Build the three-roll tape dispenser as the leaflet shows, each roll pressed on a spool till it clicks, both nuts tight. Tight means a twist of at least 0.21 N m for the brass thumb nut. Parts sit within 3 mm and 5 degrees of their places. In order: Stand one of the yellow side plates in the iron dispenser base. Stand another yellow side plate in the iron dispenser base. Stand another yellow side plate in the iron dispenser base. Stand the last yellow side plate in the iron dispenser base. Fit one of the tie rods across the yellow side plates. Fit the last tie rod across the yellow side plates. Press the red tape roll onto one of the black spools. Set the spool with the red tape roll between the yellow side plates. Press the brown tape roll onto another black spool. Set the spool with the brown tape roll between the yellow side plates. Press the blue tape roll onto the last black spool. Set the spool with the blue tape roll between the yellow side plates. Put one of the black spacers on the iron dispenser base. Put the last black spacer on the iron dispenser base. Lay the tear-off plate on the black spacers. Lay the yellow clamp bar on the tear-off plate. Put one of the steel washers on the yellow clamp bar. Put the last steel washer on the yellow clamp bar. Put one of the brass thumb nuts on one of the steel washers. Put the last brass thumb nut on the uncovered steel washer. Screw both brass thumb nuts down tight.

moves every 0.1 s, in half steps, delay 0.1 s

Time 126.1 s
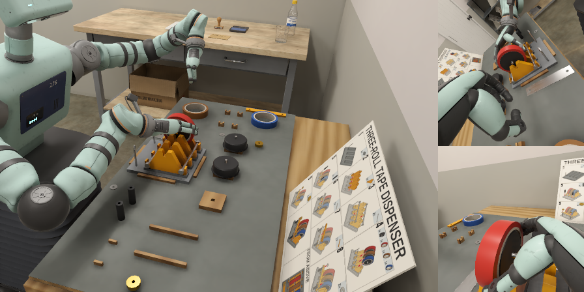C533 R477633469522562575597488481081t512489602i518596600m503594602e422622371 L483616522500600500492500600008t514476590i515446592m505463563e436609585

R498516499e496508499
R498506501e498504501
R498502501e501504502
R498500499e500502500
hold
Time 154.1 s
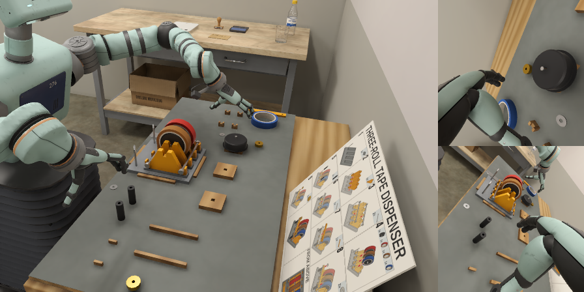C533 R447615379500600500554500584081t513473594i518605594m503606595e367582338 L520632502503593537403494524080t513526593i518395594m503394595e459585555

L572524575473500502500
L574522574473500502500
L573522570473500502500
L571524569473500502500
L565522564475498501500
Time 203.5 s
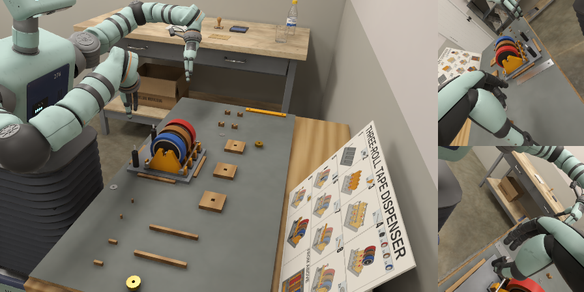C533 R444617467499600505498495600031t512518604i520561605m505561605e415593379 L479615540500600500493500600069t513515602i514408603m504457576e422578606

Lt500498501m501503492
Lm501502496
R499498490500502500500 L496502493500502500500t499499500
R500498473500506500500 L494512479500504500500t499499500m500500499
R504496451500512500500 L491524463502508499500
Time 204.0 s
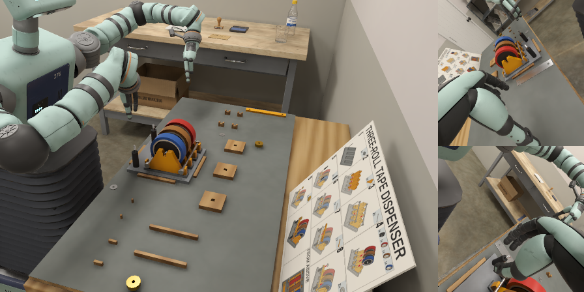C533 R444617466499600504498496600031t512518604i520561605m505561605e415593378 L479616539500600500493500600061t513511603i513411604m505464563e422578606

R507496425498520501500 L487536448502512499500
R510496407498524501500 L483546434502516499500
R510494399498524499500 L482550426502518499500
R511496397498526499500 L482554424502518499500
R512496398496526501500 L482554424501518498500
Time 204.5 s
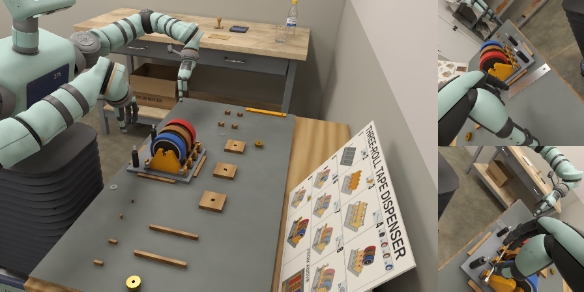C533 R447616442501600503519496598031t512518604i520561605m505561605e400592366 L476629522500600502508498600060t513510603i513411604m505463562e432585601

R512496398496526501500 L482554426499518498500
R513494398496526501500 L481552430500518500500
R512496398496526501500 L484544438500516500500e543530454
R511496403498526501500 L488534453501512498500
R510494414498522501500 L491520469
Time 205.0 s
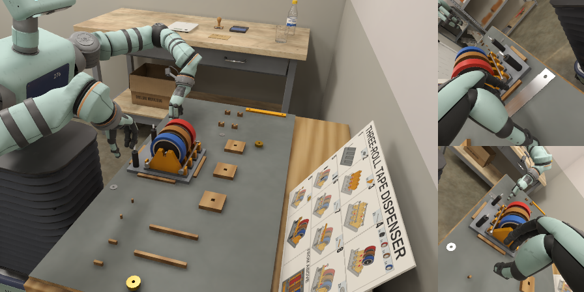C533 R451616414500600501543499590031t512518604i520561605m505561605e383589358 L472643504500600503524497597060t513510603i513411604m505463563e445595590

R507496433496518501500 L494508487500502500500
R504496457496512499500 L498500499
R501496481
R499496496500502500500
R499498502
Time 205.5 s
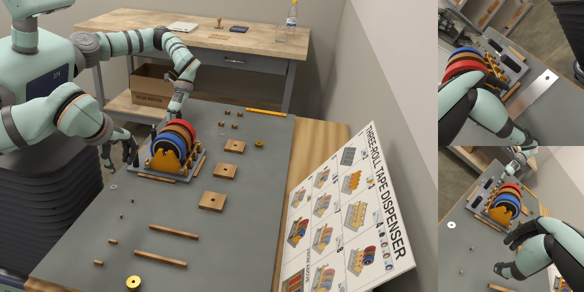C533 R453616400500600500553500585031t512518604i520561605m505561605e375587356 L471646501501600503526497597060t513510603i513411604m505463562e448597587

hold
hold
hold
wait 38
L499514502
L499530502498502499500
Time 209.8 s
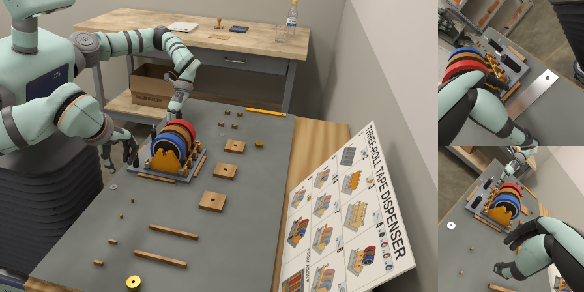C533 R453616401500600500554500584031t512518604i520561605m505561605e375587356 L471646501501600503526497597060t513510603i513411604m505463562e448597587

L501532502
L501526502
hold
L496500501
hold
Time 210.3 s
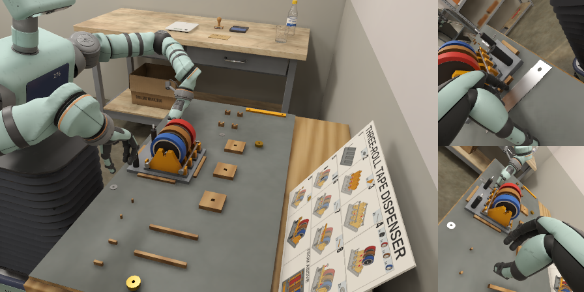C533 R453616401500600500554500584031t512518604i520561605m505561605e375587356 L471653501501600502526497596060t513510603i513411604m505463562e448601587

L498498501
hold
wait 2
L499496504
L500498508
L502498514
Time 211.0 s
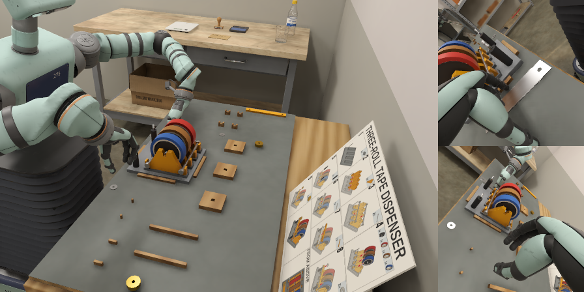C533 R453616401500600500554500584031t512518604i520561605m505561605e375587356 L471653501501600502526497596060t513510603i513411604m505463562e448601587

L503498516
L503498516
L501498516
L501498518i500501500
L503496516i500501501
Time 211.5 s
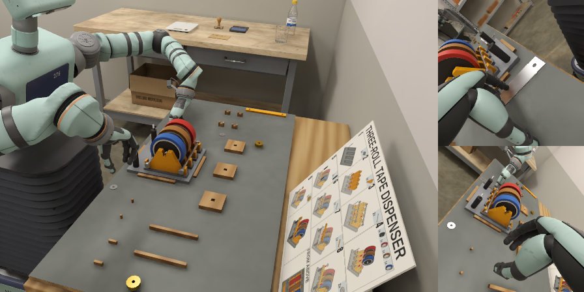C533 R453616401500600500554500584031t512518604i520561605m505561605e375587356 L472653505501600502526498596060t513510603i513410603m505463562e446600589

L500490508i500502501
L499484502
L498486499i500501500
hold
Li500499500
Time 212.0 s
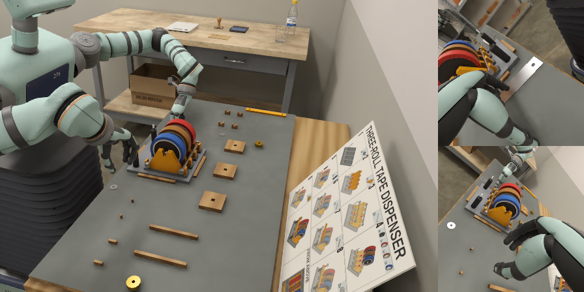C533 R453616401500600500554500584031t512518604i520561605m505561605e375587356 L473651507501600502526497596059t513510603i513412604m505463562e445599591

hold
hold
hold
L495486489
L493476477501498502500
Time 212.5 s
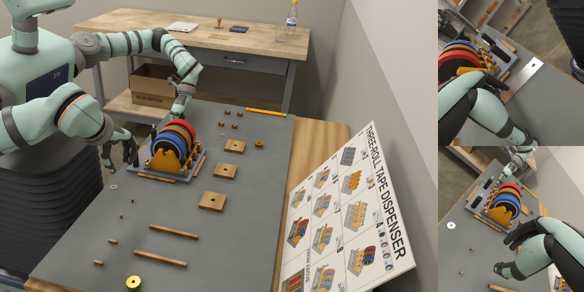C533 R453616401500600500554500584031t512518604i520561605m505561605e375587356 L473651507501600502526497596060t513510603i513412604m505463562e445599591

L492472473
L491474476
L494484487
L497492497
hold
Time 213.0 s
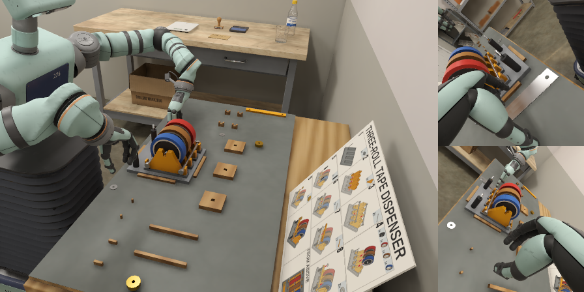C533 R453616401500600500554500584031t512518604i520561605m505561605e375587356 L471646501500600503526497597060t513510603i513411604m505463562e448597587

hold
hold
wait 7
L498516501
L498532501501500498500
L498532501
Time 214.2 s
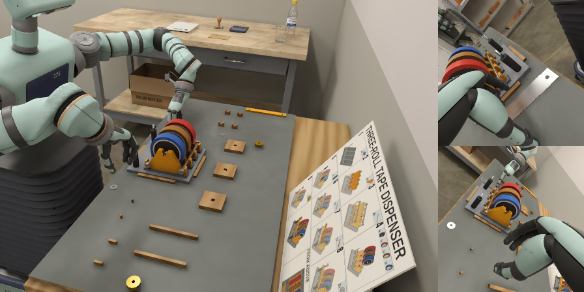C533 R453616401500600500554500584031t512518604i520561605m505561605e375587356 L471647501500600503526497597060t513510603i513411604m505463562e448598587

L498524501
L499514502
hold
hold
hold
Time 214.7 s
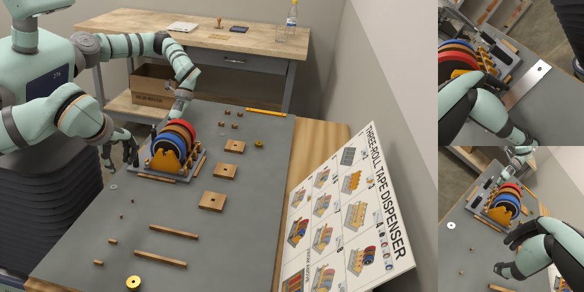C533 R453616401500600500554500584031t512518604i520561605m505561605e375587356 L471653501501600503526497597060t513510603i513411604m505463562e448601587

hold
L499498504
L500498508
L500498513
L501498516
L503498518
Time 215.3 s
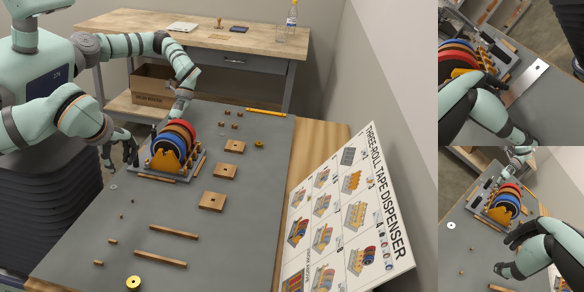C533 R453616401500600500554500584031t512518604i520561605m505561605e375587356 L472653503501600503526497597060t513510603i513410603m505463562e447601588

L503498518i500502501
L503498518
L503496516i500503501
L500490508i500504501
L499484502
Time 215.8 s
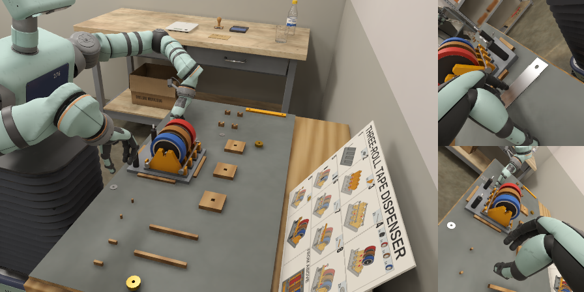C533 R453616401500600500554500584031t512518604i520561605m505561605e375587356 L473653507501600503525497597060t513510603i513411604m505463562e445600590

hold
L498494499i500499500
Li500498500
hold
hold
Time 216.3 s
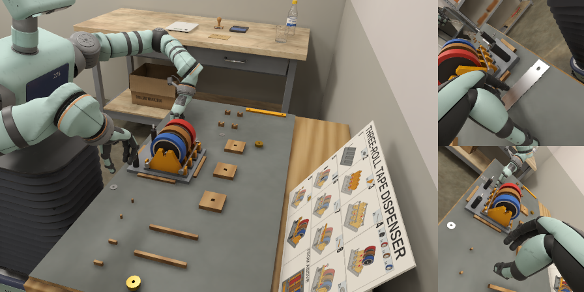C533 R453616401500600500554500584031t512518604i520561605m505561605e375587356 L473652507501600503526497597059t513510603i513412604m505463562e445600590

L493488492498500501500t500493501i500503501
L490480480496500501500t500489498i500508501
L486474469496500501500t500486492i500512495
L485472465496498501500t500486487i500512491
L488488474t500490488i500511486e513496481
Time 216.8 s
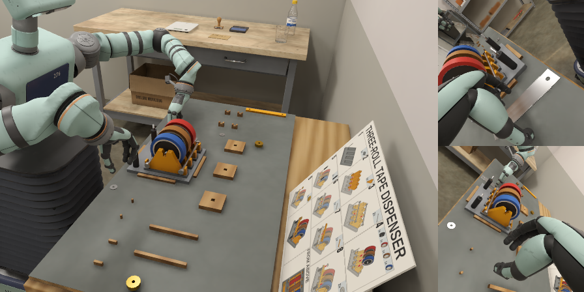C533 R453616401500600500554500584031t512518604i520561605m505561605e375587356 L471648502500600501525499597041t513497600i513423603m505463562e446599589

L492506486498500501500t500495493i500509490
L496508495t501497497i500503494
Li500503498
Li500502500
hold
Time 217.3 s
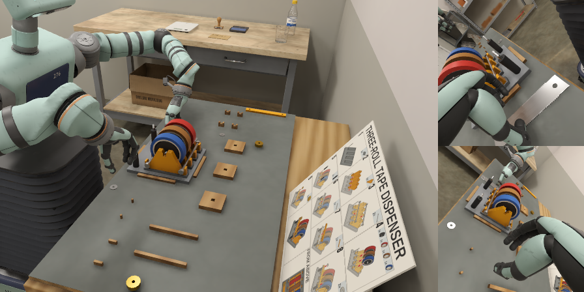C533 R453616401500600500554500584031t512518604i520561605m505561605e375587356 L470648499500600500525500597028t513489591i513432591m505463562e448599587

L498498501t500496499i500501500
L498510501t500499500
L498522501
L498526501
L498526501
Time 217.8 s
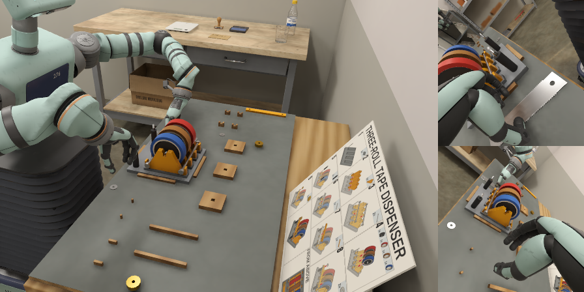C533 R453616401500600500554500584031t512518604i520561605m505561605e375587356 L470652498500600500525500597026t513487590i513434591m505463562e448601586

L498522501
L498518501
L498508501
hold
Li500500501
hold
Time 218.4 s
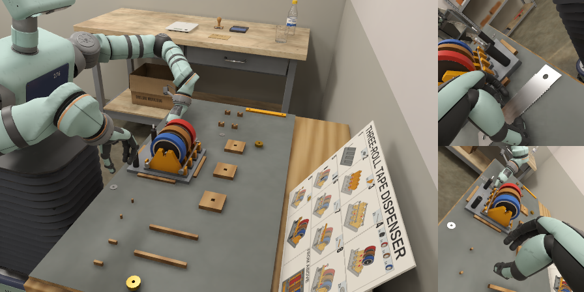C533 R453616401500600500554500584031t512518604i520561605m505561605e375587356 L470657498500600500525500597026t513487590i513434591m505463562e448604586

Lt500497500i500502501
Lt500495500i500505500
hold
Li501505500
Li500505500
hold
Lt500504500i501504501
